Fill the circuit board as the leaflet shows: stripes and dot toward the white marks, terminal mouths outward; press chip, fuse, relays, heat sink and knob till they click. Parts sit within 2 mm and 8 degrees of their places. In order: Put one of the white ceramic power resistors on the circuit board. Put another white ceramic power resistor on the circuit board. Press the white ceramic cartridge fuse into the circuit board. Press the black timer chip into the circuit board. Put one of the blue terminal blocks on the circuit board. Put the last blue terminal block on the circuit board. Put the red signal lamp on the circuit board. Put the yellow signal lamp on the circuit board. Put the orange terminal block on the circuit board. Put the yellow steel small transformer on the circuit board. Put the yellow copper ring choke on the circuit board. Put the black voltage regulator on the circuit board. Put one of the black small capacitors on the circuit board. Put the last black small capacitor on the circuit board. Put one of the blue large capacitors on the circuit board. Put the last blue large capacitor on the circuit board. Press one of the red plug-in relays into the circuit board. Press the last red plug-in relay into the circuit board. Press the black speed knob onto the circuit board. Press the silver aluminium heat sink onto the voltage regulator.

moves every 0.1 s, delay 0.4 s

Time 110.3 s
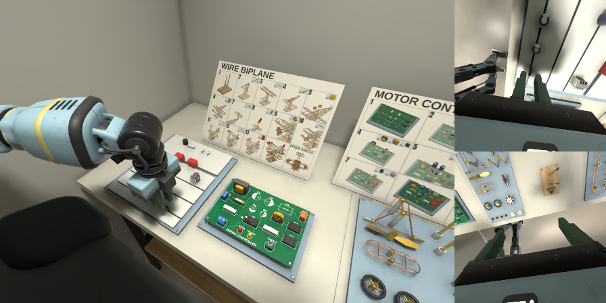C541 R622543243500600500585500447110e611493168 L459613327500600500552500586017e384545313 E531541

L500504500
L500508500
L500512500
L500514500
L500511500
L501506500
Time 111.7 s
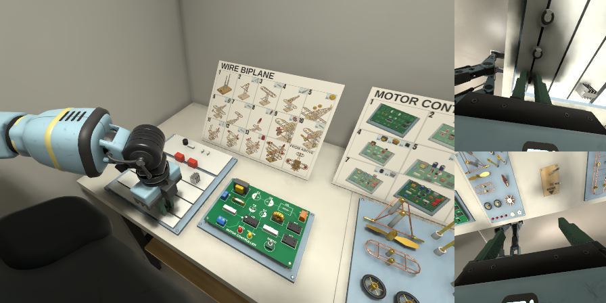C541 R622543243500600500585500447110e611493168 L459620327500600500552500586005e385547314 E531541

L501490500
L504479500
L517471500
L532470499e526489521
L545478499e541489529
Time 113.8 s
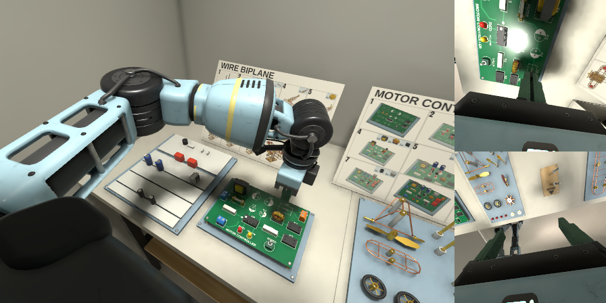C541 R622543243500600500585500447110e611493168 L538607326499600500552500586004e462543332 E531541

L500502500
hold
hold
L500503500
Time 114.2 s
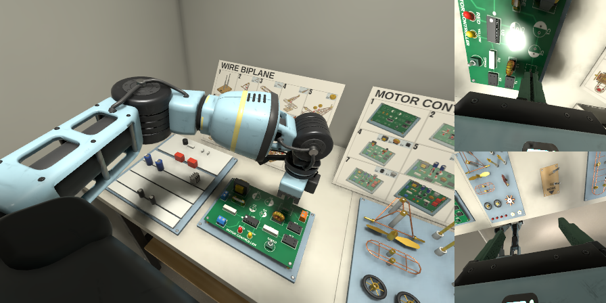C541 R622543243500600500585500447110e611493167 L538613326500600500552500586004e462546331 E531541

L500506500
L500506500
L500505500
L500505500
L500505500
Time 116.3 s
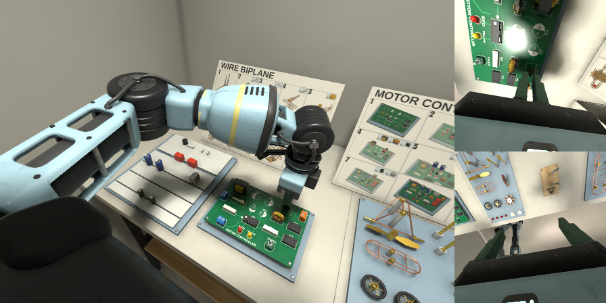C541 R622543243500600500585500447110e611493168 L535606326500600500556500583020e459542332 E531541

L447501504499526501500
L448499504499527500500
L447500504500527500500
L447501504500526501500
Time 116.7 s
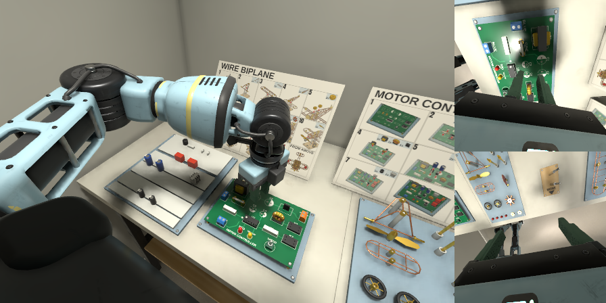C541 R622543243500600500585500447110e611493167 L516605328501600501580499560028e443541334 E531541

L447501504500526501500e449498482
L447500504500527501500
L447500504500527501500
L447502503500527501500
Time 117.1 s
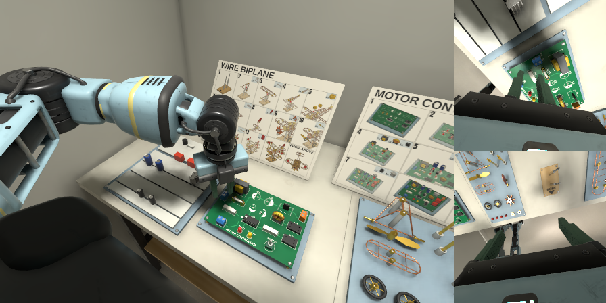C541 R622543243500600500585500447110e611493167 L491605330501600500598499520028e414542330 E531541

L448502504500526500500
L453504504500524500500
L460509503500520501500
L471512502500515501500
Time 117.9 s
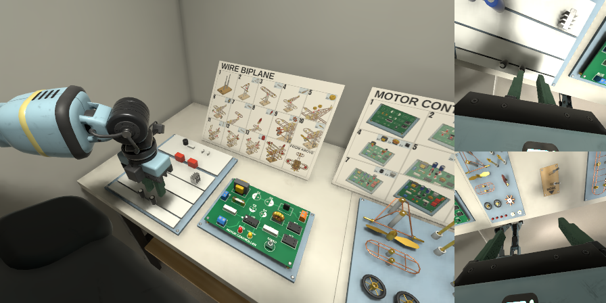C541 R622544243500600500585500447110e611493168 L450609333500600500588500452028e378545307 E531541

hold
hold
L500504501
L500508501
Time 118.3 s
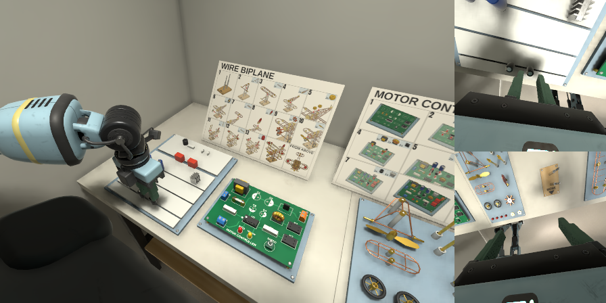C541 R622544243500600500585500447110e611493168 L448612333500600500585500448028e376545306 E531541

L500513501
L500515501
L501512500
L500508500
hold
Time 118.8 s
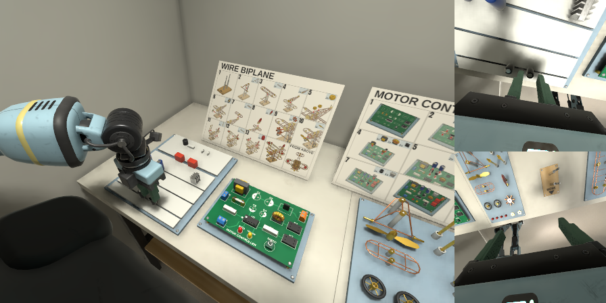C541 R622544243500600500585500447110e611493168 L448616333500600500585500448028e377546306 E531541

L500501500
hold
L500500500500500500482
L500500500
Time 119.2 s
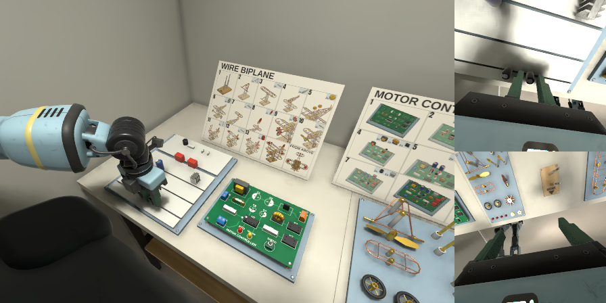C541 R622544243500600500585500447110e611493168 L448619334500600500586500448028e378546307 E531541

hold
hold
hold
L500500500500500500495
hold
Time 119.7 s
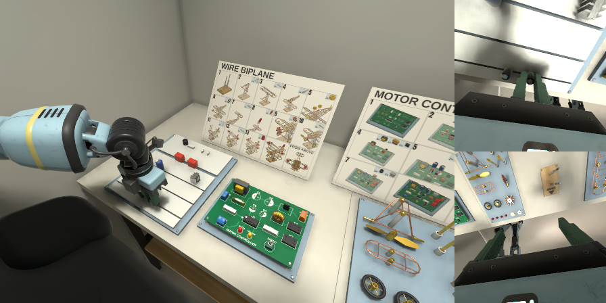C541 R622544243500600500585500447110e611493168 L448619334500600500586500448014e378546307 E531541

hold
L501491500
L504481499500498500500
L516473498500489500500
L529471497500480501500
L542479496500473500500e530491529
L550489495500468500500
L552496495500465500500
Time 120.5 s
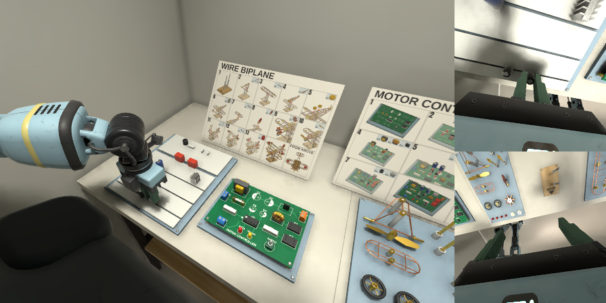C541 R622544243500600500585500447110e611493168 L449614333500600500587500451014e379545308 E531541

L553499494499464499500
L553500495500464499500
L553500495500464499500e552496522
L553500495500465499500
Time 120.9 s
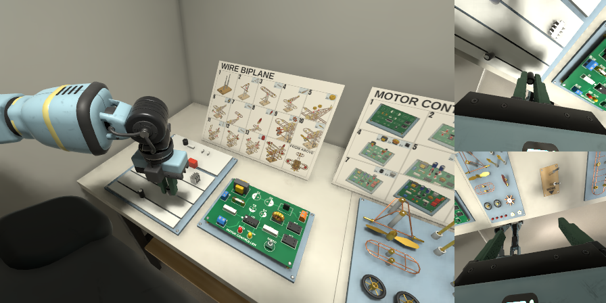C541 R622544243500600500585500447110e611493168 L468606331499600501600501491014e395542322 E531541

L553500495500465499500
L550503494500466500500
L545504495500469500500
L535508496500476499500
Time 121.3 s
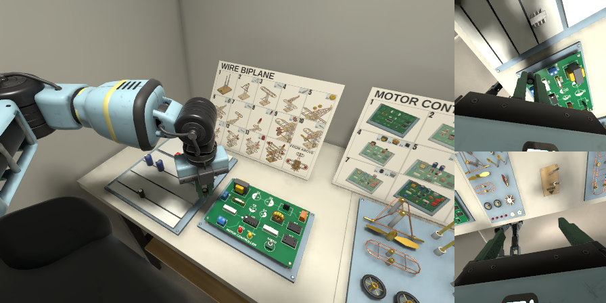C541 R622544243500600500585500447110e611493168 L491606329500600500590500543014e418542332 E531541

L524512498501483499500
L512513499501491499500e512503501
L504511500
L500506500
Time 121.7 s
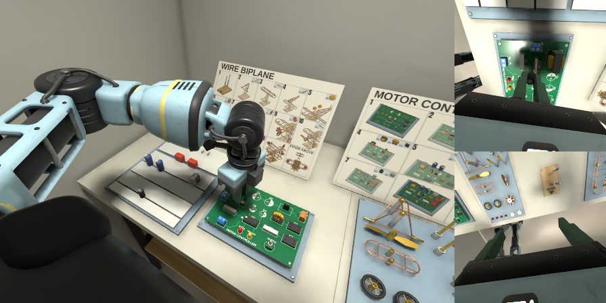C541 R622544243500600500585500447110e611493168 L512608327499600500560501580014e437544335 E531541

hold
L499501500
hold
hold
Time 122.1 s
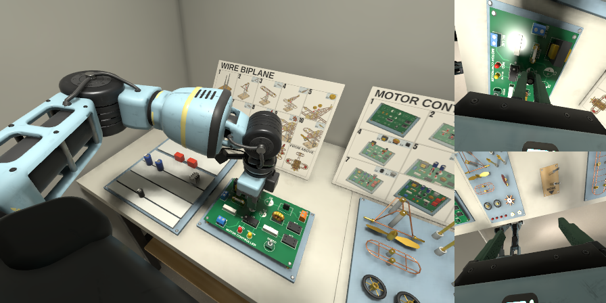C541 R622543243500600500585500447110e611493167 L516612326500600500551500586014e440544334 E531541

L500503500
L500506500
L500507500
L500506500
L500505500
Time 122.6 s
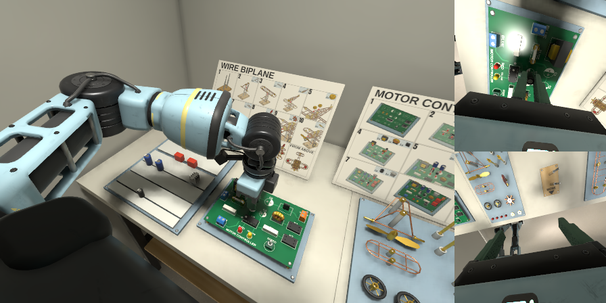C541 R622543243500600500585500447110e611493167 L516613326500600500551499586014e440545335 E531541

L500505500
hold
hold
L500501500500500500510
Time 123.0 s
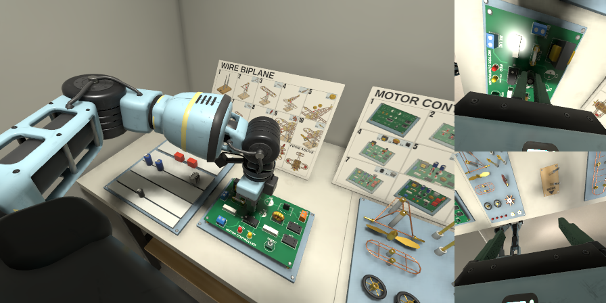C541 R622543243500600500585500447110e611493167 L516615326500600500551500586014e440546334 E531541

L500501500500500500507
hold
hold
L500498500
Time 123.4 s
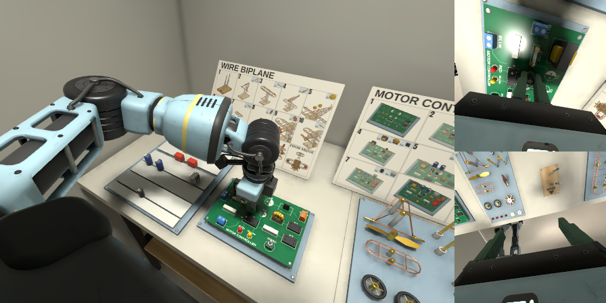C541 R622543243500600500585500447110e611493167 L516616326500600500551500586019e441546335 E531541

L500492500
L498484501
L485479502
L470480504499500501506
L456487508
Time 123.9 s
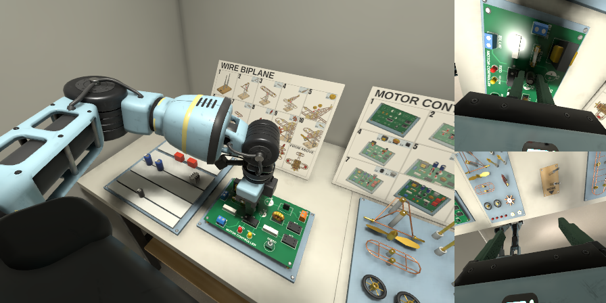C541 R622543243500600500585500447110e611493167 L516616326500600500551500586022e440546335 E531541

L448494509500500500500
L445498509e445497487
L446500509e446497483
L446500509
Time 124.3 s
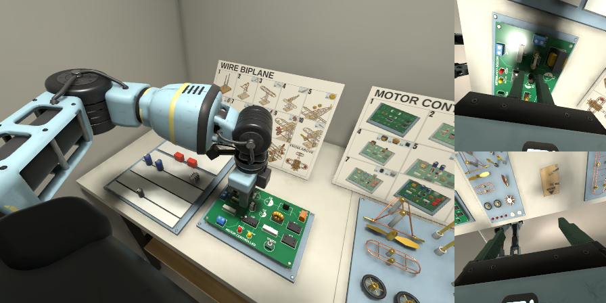C541 R622543243500600500585500447110e611493167 L507608328500600500551500586027e428542334 E531541

L445501508
L445501509500501501500
L445500509
L446501509
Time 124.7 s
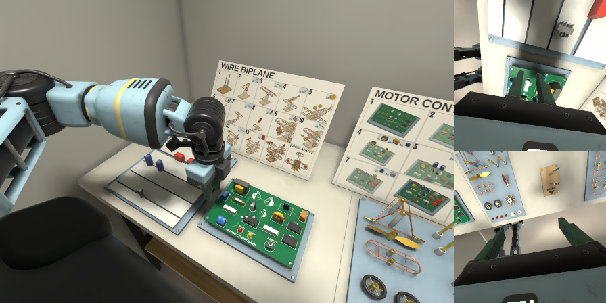C541 R622543243500600500585500447110e611493168 L484607332501600500551499586027e404542327 E531541

L447502508
L453505507
L461507506500500500500
L473510505
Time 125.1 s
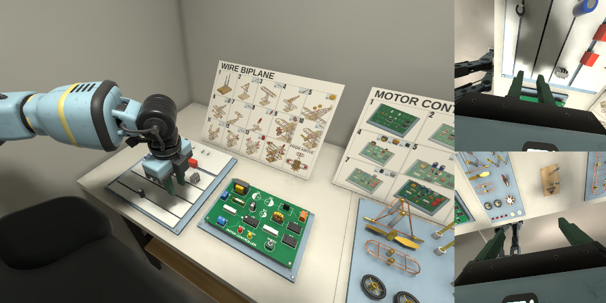C541 R622544243500600500585500447110e611493168 L460607336500600500552500586027e384544313 E531541

L484511504
L493507502
hold
L500500500
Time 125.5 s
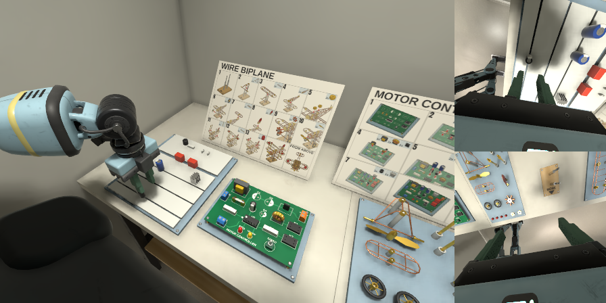C541 R622543243500600500585500447110e611493168 L441610339500600500552500586027e373545302 E531541

hold
L500501500
L500504500
L500509500
L500513500
L500515500
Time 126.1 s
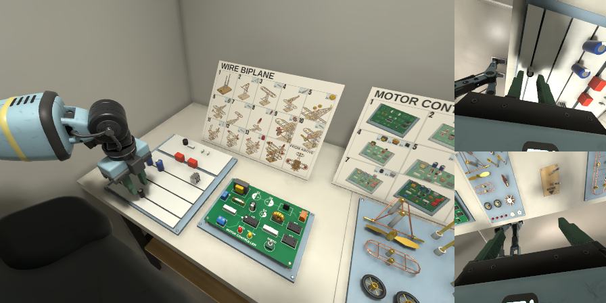C541 R622543243500600500585500447110e611493168 L438612339500600500552500586027e372545301 E531541

L501512500
L500508500
hold
hold
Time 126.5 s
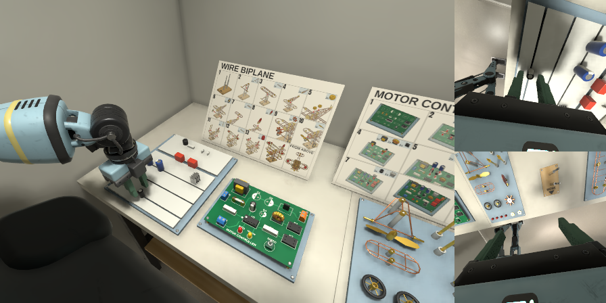C541 R622543243500600500585500447110e611493168 L438616339500600500552500586027e373546301 E531541

hold
L500500500500500500482
hold
hold
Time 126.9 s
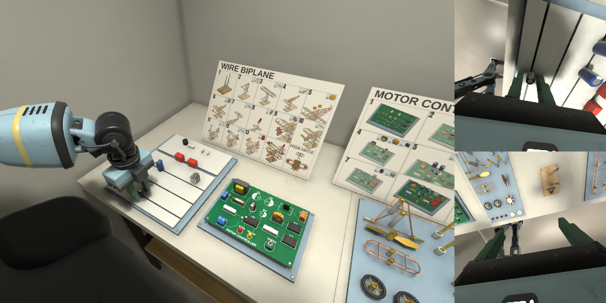C541 R622543243500600500585500447110e611493168 L438619339500600500552500586027e373546302 E531541

hold
hold
L500500500500500500495
hold
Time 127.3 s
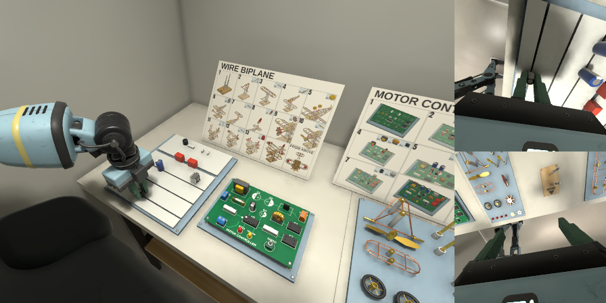C541 R622543243500600500585500447110e611493168 L438619339500600500552500586014e373546302 E531541

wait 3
L501489500500499500500
L504478499500496500500
L516469497500484500500
L528467494499471500500
L536477493499462500500
L540489493500458500500e524495527
L541496493500456500500e528493528
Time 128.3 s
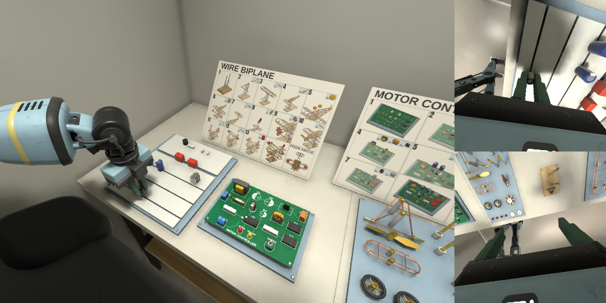C541 R622543243500600500585500447110e611493168 L440613339500600500547500588014e374545302 E531541

L541498493500456500500e530494527
L541500491500455499500e532497525
L542500491500455499500e534497524
L542501492500454500500
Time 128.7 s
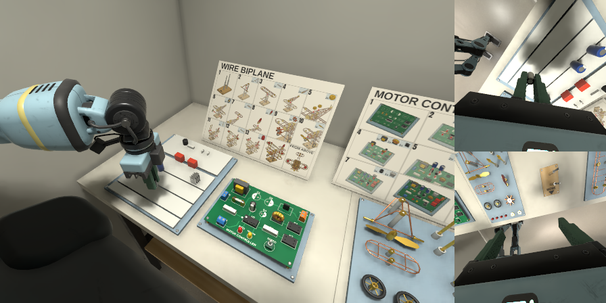C541 R622544243500600500585500447110e611493168 L455605336500600500492500600014e384543313 E531541

L542500492500454500500
L543500492500454499500
L544500491500453499500e543497517
L544500491500452500500
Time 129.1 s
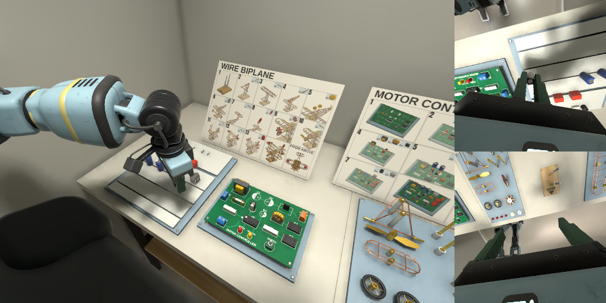C541 R622543243500600500585500447110e611493168 L473604332500600500432500573014e400542324 E531541

L544499492500451500500
L544500492500451499500
L544500491500452499500
L544500491500452500500e545498503
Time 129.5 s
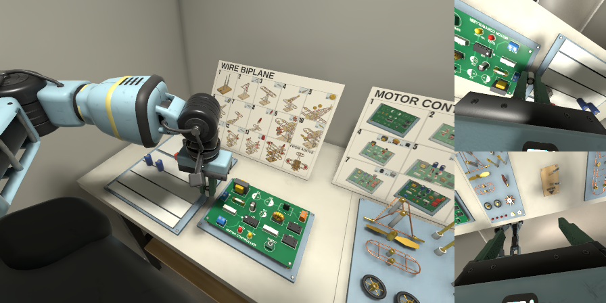C541 R622543243500600500585500447110e611493167 L492604328500600500401500513014e418540332 E531541

L543500492500454500500e543497501
L534505493500463499500e534501499
L516518496500481500500
L504521500
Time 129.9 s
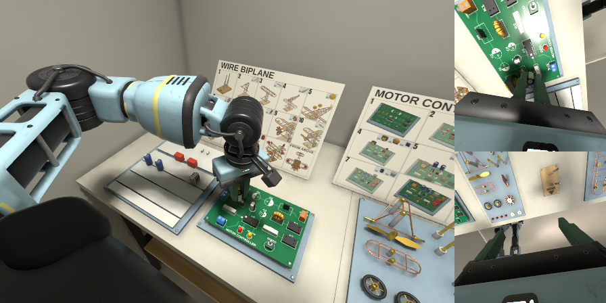C541 R622543243500600500585500447110e611492167 L511604325500600500417500444014e438541334 E531541

L498519501
L499509501
L500504500
hold
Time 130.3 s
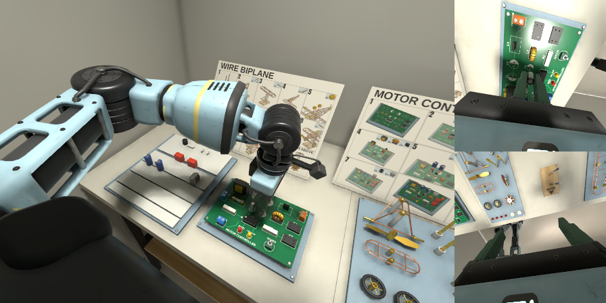C541 R622543243500600500585500447110e611493168 L523609323499600500448500415014e447544334 E531541

L500500500
hold
L500501500
L500504500
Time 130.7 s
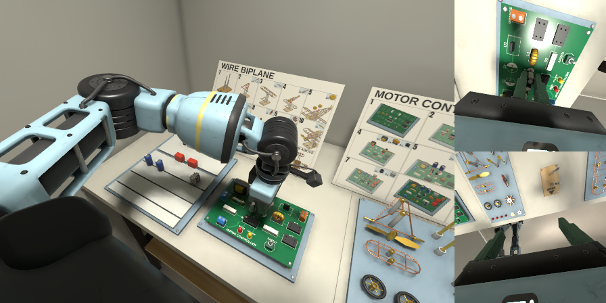C541 R622543243500600500585500447110e611493168 L523613323500600500448500415014e447545334 E531541

L500507500
L500506500
L500505500
L500505500
L500505500
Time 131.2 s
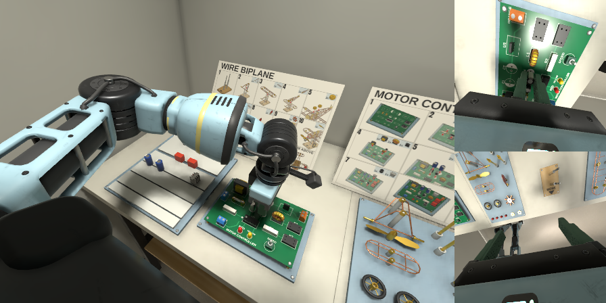C541 R622543243500600500585500447110e611493168 L523614323500600500448500415014e448546334 E531541

hold
hold
L500501500500499500510
L500501500500499500507
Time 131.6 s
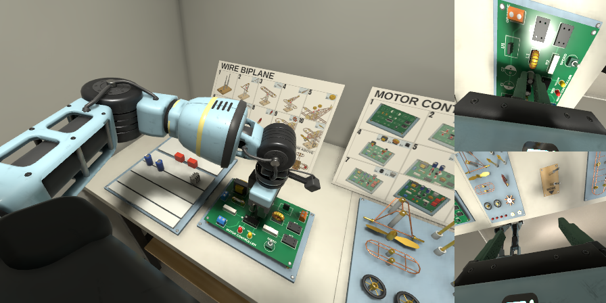C541 R622543243500600500585500447110e611493168 L523616323500600500448500415014e448547334 E531541

hold
hold
L500497500
L500490500
